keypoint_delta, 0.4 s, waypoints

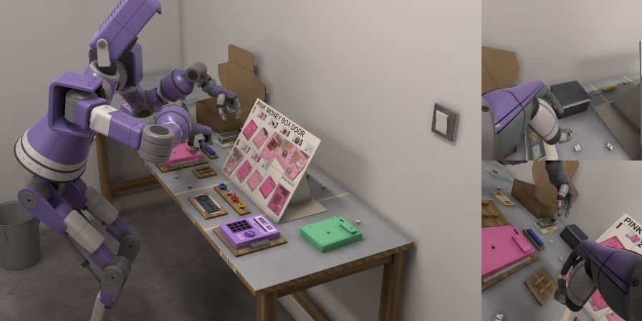R -148 1019 2174, 5 100 5, 67 -7 74, 1, tips 18 35 106, 19 59 108, 6 44 74, -10 41 66. L -42 988 2415, 16 83 -54, -93 -6 -37, 21, tips 15 -22 124, 15 -72 125, 6 -43 75, -10 -40 66. Base. Camera 1122, 0 44 90, 100 0 0

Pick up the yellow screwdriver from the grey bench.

R501500500495500496501500503t500499500i500500500m500500500r500500500 L500500500500500499500500499t500500500i500500500m500499499r500500500 B524533421
